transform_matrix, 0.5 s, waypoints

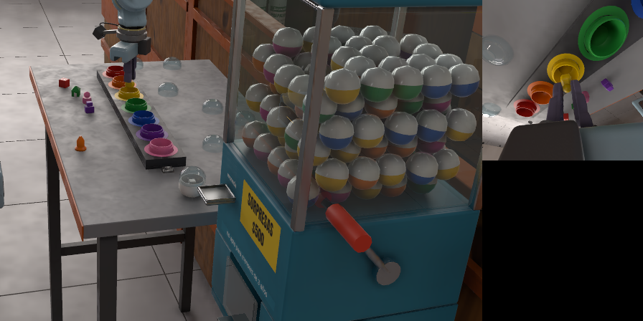R 505 259 74, 0 0 -100, -58 -82 0, 12. Base. Camera 111 -1442 703, 34 83 -43, 94 -34 8
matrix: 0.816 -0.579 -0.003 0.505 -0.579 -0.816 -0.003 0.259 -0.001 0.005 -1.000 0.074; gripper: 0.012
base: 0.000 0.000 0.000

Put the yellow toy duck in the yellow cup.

matrix: 0.814 -0.582 -0.002 0.505 -0.582 -0.814 -0.001 0.260 -0.001 0.002 -1.000 0.046; gripper: 0.010
